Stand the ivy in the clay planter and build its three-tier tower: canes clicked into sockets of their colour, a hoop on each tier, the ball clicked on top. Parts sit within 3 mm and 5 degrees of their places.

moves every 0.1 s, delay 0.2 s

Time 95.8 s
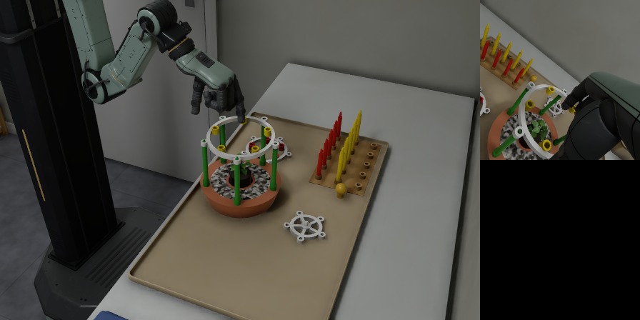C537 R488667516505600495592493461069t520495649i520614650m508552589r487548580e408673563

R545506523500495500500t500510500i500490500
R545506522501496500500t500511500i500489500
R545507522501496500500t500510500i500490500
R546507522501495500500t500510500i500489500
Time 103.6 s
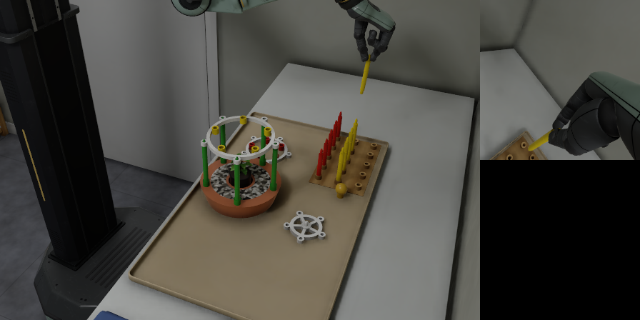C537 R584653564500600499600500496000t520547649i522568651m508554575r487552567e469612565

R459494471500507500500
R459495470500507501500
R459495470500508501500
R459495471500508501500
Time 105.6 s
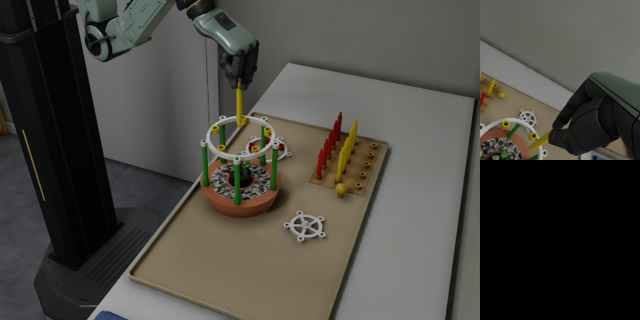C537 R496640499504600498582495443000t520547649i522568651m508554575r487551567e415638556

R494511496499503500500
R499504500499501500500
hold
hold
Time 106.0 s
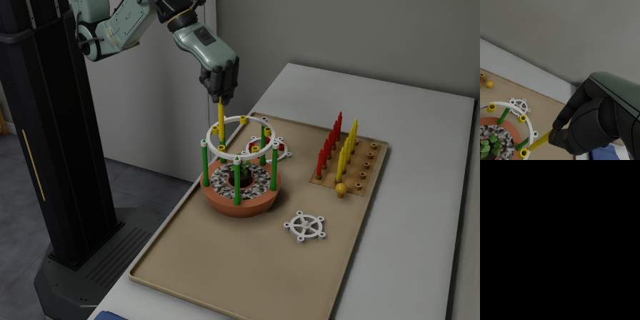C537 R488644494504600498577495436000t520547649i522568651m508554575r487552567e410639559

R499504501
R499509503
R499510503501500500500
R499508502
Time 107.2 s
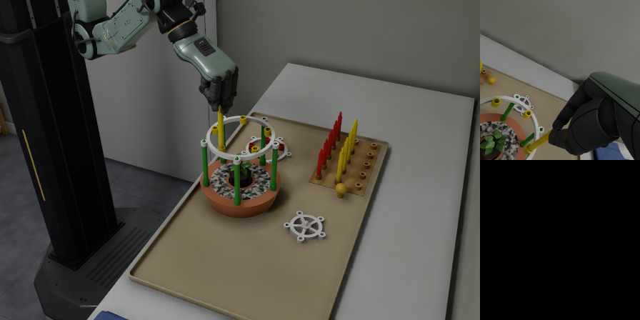C537 R488651495504600498577496436000t520547649i522568651m508554575r487551567e407640562

R500510500t503515494
R500509500t503516495
R499511501r500500499
R499514501
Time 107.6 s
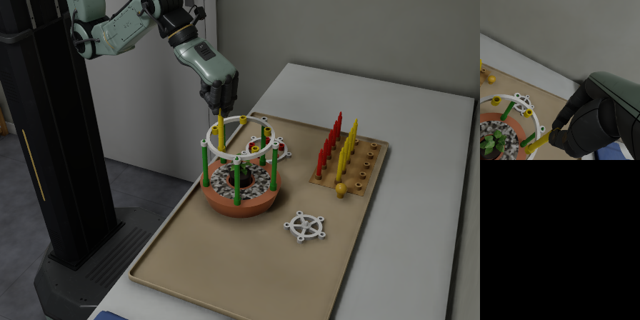C537 R488653495504600498577495436000t520547648i522567650m508554576r487552568e406640563

R500514501t501515495m500500499
R500513501
R500508500
R500503500
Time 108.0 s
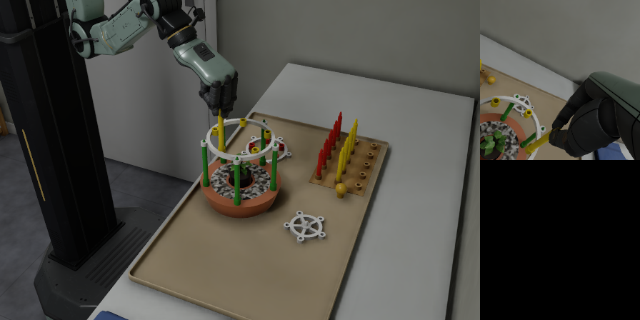C537 R488653495505600497577494436000t519547648i523567650m508554576r487551567e405640564

R500498499
R500495499
R500495500
hold
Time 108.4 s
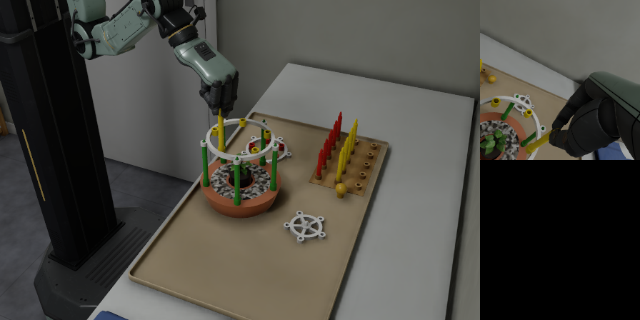C537 R488653495504600498577496436000t519547649i523567650m508554575r487551567e406640563

hold
R500499500
hold
hold
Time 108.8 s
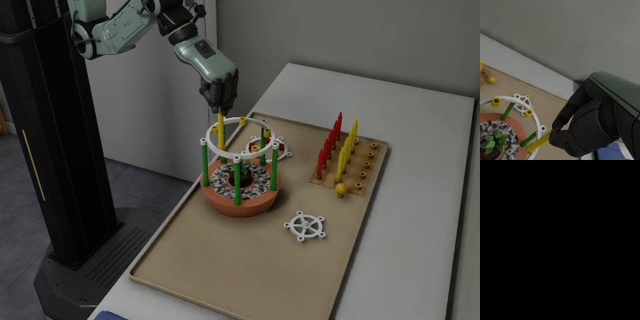C537 R488652495504600498577496436000t519547649i523567650m508554575r487551567e406640562

R500501500t501508498i501492498
R500503500t501500500i500499500
Rt500499500i500500499
Ri500501500
Rt500500499i500501500
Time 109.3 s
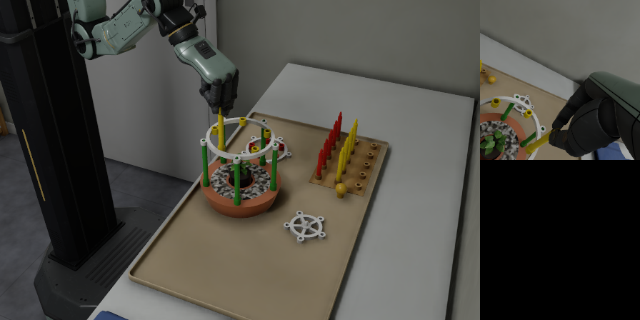C537 R488652495504600498577496436000t519546649i522567651m508554575r487551567e406640563

R499499500t500499500i500501500
R499498500t500495499i500504499m500500501r500500501
R499496499t500492500i499507500m500500502r500498506
R495490493500501500500m500498508r500497508
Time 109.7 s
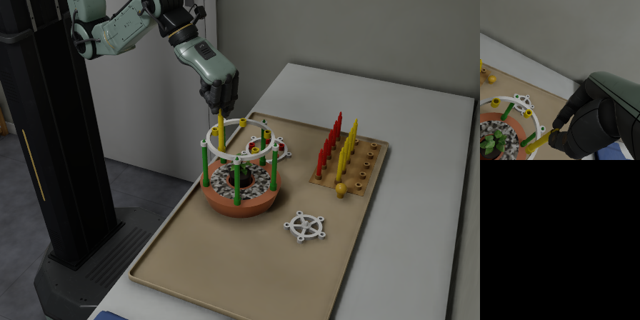C537 R488652495504600498577496436000t519544649i522569651m508554575r487551567e406640563

R488484485500503500500i499503500m500496508r500497508
R478486475500506500500t500499500m500499508r500499506
R469491469500509500500m500501505r500500504
R461495476500510500500m500502504
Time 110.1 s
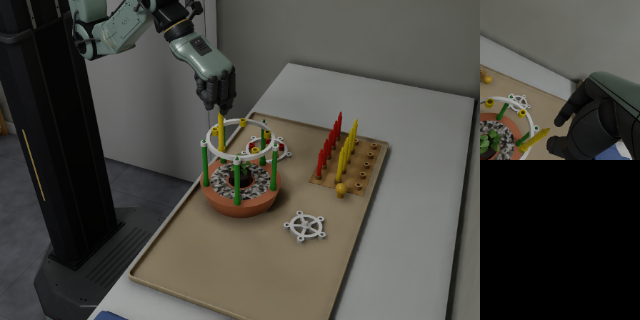C537 R485648492504600498576496435008t519537649i521576650m508552582r487548575e407640560

R457496489499510500500m500500503r500500501
R456497506499510501500m500500502r500500501
R459497518500509501500
R468498519500506501500
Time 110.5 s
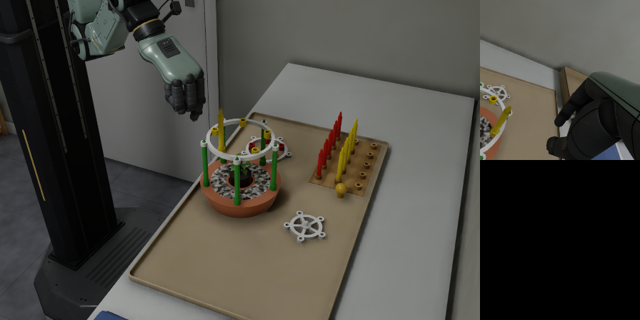C537 R469645481505600497566495425009t519536648i521576650m508553588r487548579e405640561

R478499514500504501500
R489500507500503501500
hold
hold
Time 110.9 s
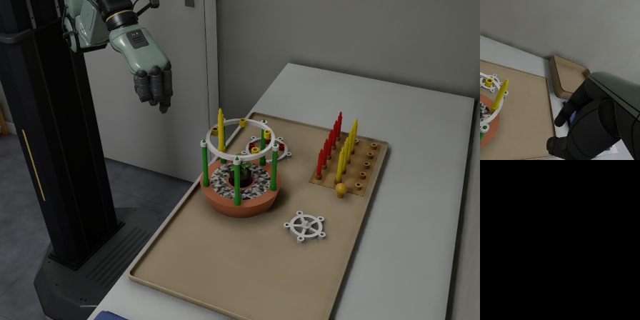C537 R454644488504600497558495418009t519536648i521576650m508552589r487548580e398640572

hold
R500500501
B500500503
B500500507
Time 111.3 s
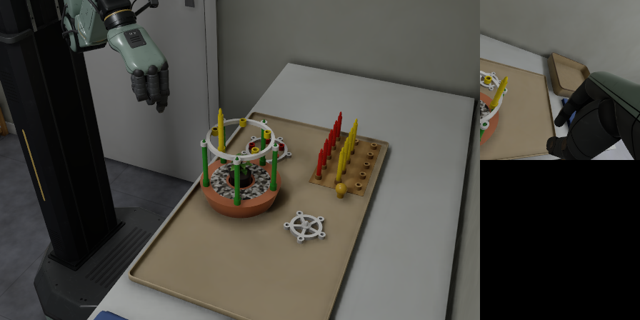C537 R454644489503600497556495418009t519536648i521576650m508552589r487548580e397640572

B500500512
B500500517
B500500523
B500500528
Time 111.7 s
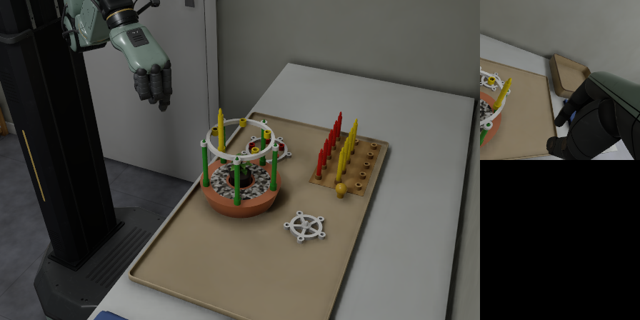C537 R455644490503600497558495419009t519536648i521576650m508552589r487548580e397640573

B500500532
B500500535
R501500501 B500500539
B500500544
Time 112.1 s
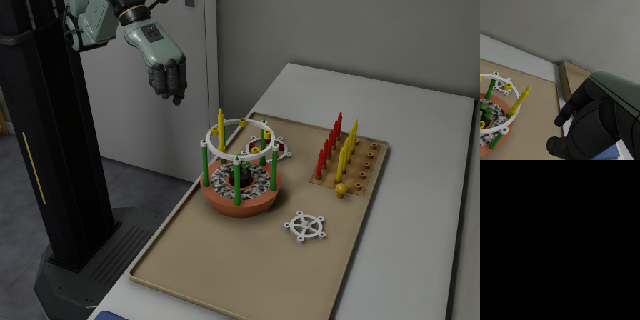C537 R463644497504600497565495424009t519536648i521576650m508552589r487548580e398640574

B500500548
B500500551
B500500554
B500500557
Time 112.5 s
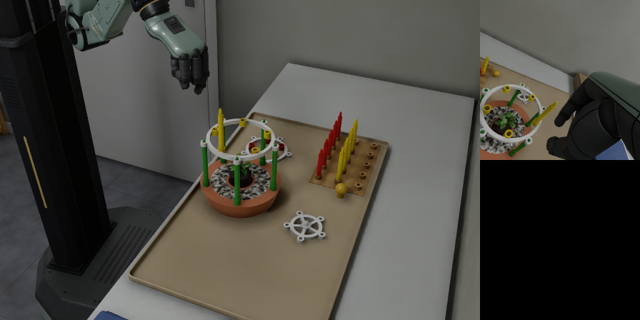C537 R473644509504600498574495433009t519536648i521576650m508552589r487548580e398640576

B500500560
B500500562
B500500564
B500500566
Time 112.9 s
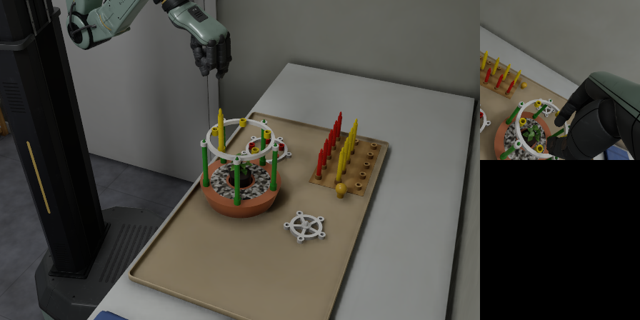C537 R484644526504600498585495447009t519536648i521576650m508552589r487548580e399640579

B500500568
B500500568
B500500569
B500500569
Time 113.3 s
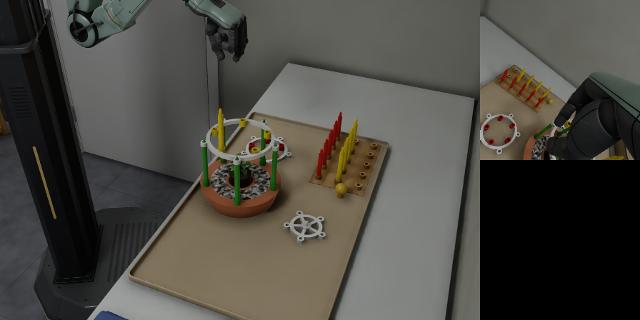C537 R493644548504600499594496466009t519536648i521576650m508552589r487548580e398640583

B500500568
B500500568
B500500567
B500500566
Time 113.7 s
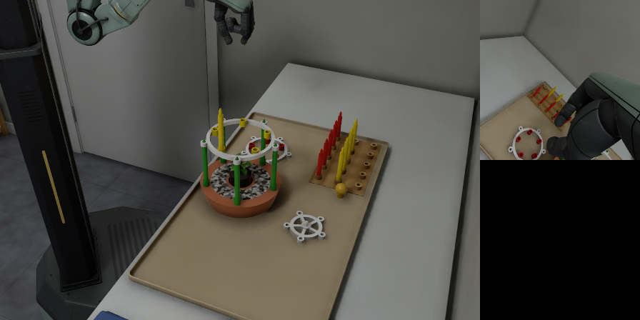C537 R497644573505600500599496487009t519536648i521576650m508552589r487548580e397640586

B500500564
B500500562
B500500560
B500500558
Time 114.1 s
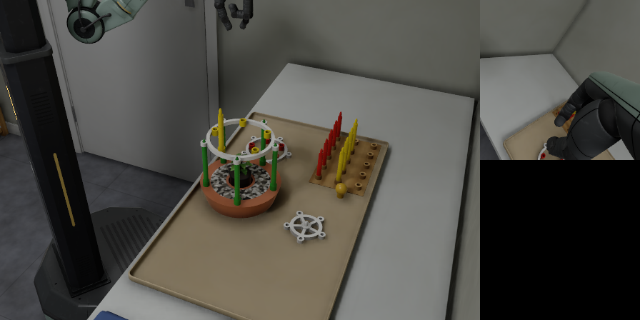C537 R496644597504600501600496508009t519536648i521576650m508552589r487548580e395640590

B500500555
B500500551
B500500548
B500500544
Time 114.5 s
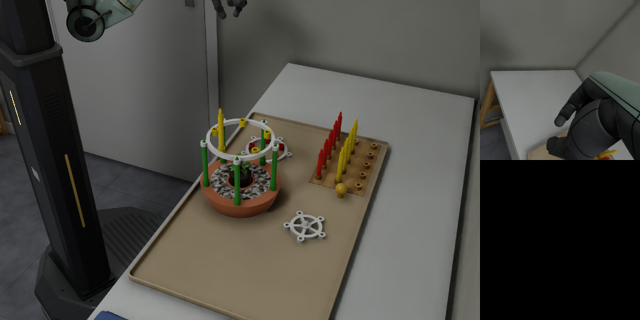C537 R491644617504600502597495525009t519536648i521576650m508552589r487548580e393640592

B500500540
B500500536
B500500532
B500500527
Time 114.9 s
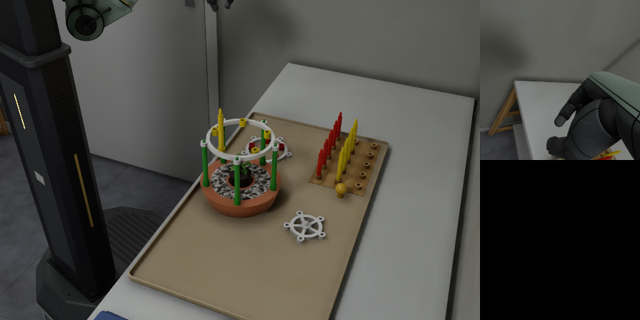C537 R484644632504600502592495539009t519536648i521576650m508552589r487548580e391640594

R500500499 B500500523
B500500518
R501500499 B500500513
B500500507
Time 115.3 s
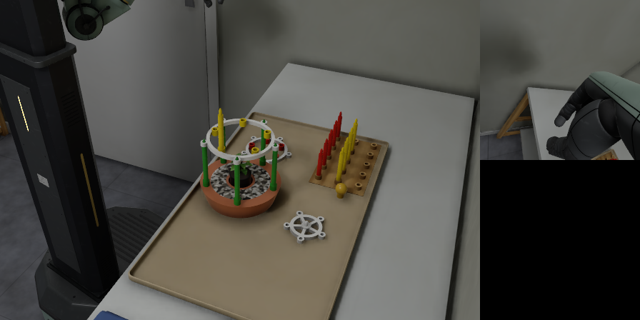C537 R479644641504600503588495547009t519536648i521576650m508552589r487548580e390640594

hold
B507500500
B518500500
B530500500
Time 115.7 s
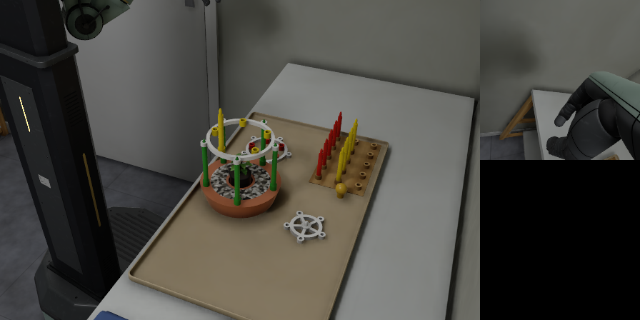C537 R478644643504600503587495549009t519536648i521576650m508552589r487548580e390640595

B540500500
B548500499
B553500499
B553500499
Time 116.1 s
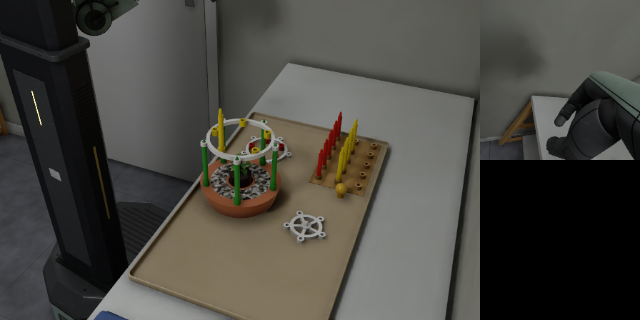C537 R484644653504600503587495549009t519536648i521576650m508552589r487548580e396640605

B549500500
B543500500
B535500500
B525500500
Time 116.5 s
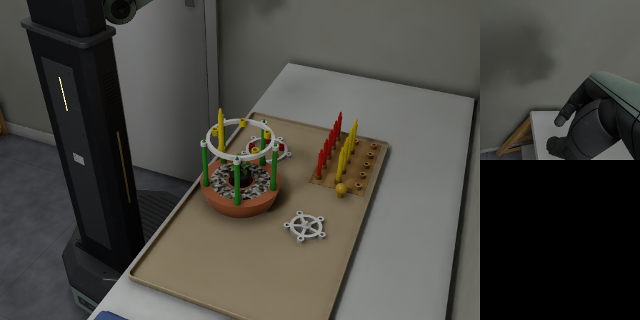C537 R498644673503600503587496549009t519536648i521576650m508552589r487548580e410640624

B512500500
B502500496
B499500489
B499500479
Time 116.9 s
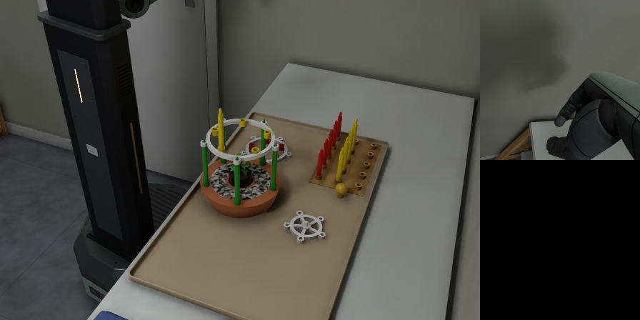C537 R505644683503600502587496549009t519536648i521576650m508552589r487548580e416640633

B500500469
B500500460
B500500453
B500500447
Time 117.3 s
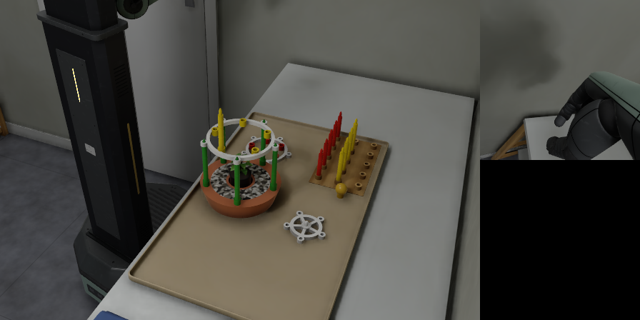C537 R508644675504600503590495543009t519536648i521576650m508552589r487548580e417640632

R499499498 B500500442
B500500439
B500500438
B500500438
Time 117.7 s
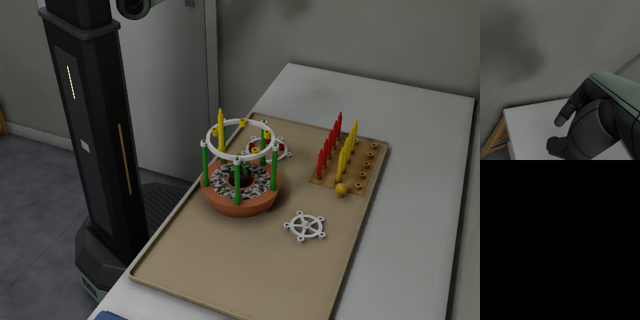C537 R516644658504600502596495528009t519536648i521576650m508552589r487548580e419640631

R500500499 B500500440
B500500443
B500500449
R500500501 B500500455
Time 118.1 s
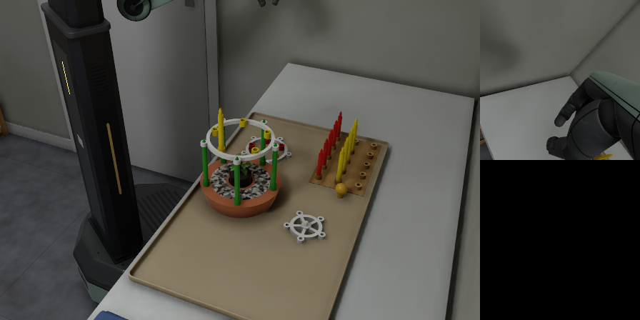C537 R522644637504600501599496510009t519536648i521576650m508552589r487548580e421640628

B500500463
B500500471
B500500480
B500500490
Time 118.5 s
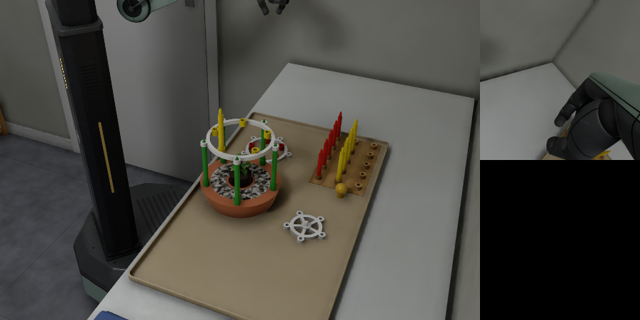C537 R523644620505600501600496495009t519536648i521576650m508552589r487548580e423640626

R500500501
hold
hold
hold
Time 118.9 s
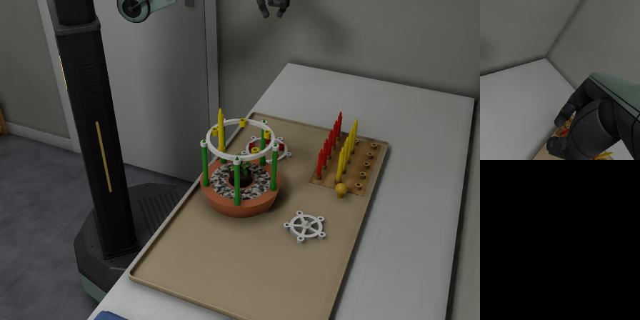C537 R523644616505600501600495491009t519536648i521576650m508552589r487548580e423640626

hold
R508506491500501500500
R518513481500503500500
R526518472500505500500
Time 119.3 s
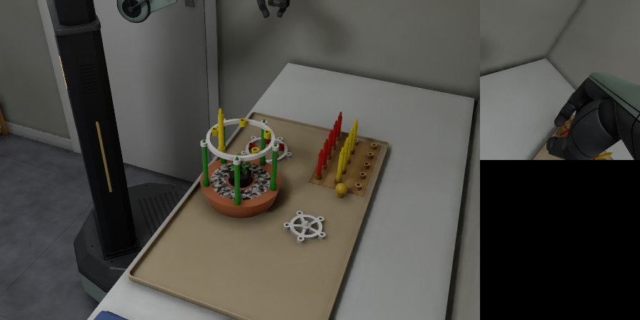C537 R524644616505600500600495491009t519536648i521576650m508552589r487548580e423640626

R530522466500506500500
R532523463500506501500
R532523463499506501500
R532524464499506500500
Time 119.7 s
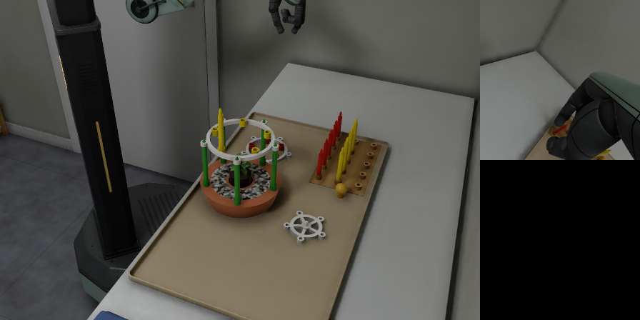C537 R535653603503600501599497484009t519536648i521576650m508552589r487548580e430640624

R532524465499506500500
R533524464499506500500
R533524464499505500500
R532524464499505499500
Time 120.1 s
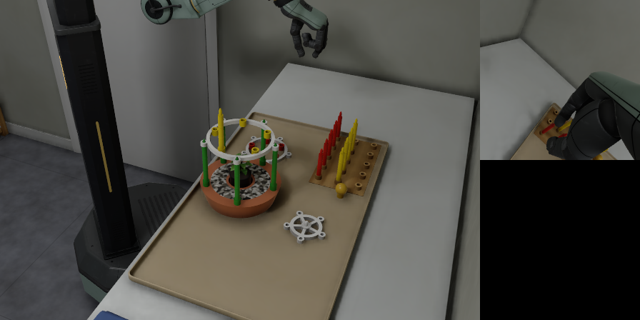C537 R550664587501600500597499475009t519536648i521576650m508552589r487548580e442639619

R532523464499506499500
R532523464499506500500
R532524464499506500500
R531524466499506500500
